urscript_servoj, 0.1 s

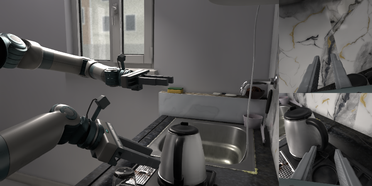R joints 65 34 -83 118 -163 53 -107, 668 15 170, 70 54 -48, 52 -84 -18, 44. L joints 51 72 -63 126 -19 -28 -93, 680 291 341, 92 -40 1, -40 -91 -12, 26. Torso joints 783. Camera 777 -622 463, -21 96 -18, 98 21 0
servoj([1.1267, 0.5956, -1.4552, 2.0603, -2.8451, 0.9244, -1.8667]) # right
rq_move(168) # right
servoj([0.8908, 1.2505, -1.0946, 2.1967, -0.3381, -0.4895, -1.6195]) # left
rq_move(203) # left
set_torso([0.783])

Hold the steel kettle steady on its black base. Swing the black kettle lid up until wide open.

servoj([0.8879, 0.5485, -1.2080, 2.0084, -2.8813, 0.8844, -2.1138]) # right
servoj([0.9129, 1.1093, -1.1467, 2.2011, -0.2307, -0.7035, -1.6487]) # left
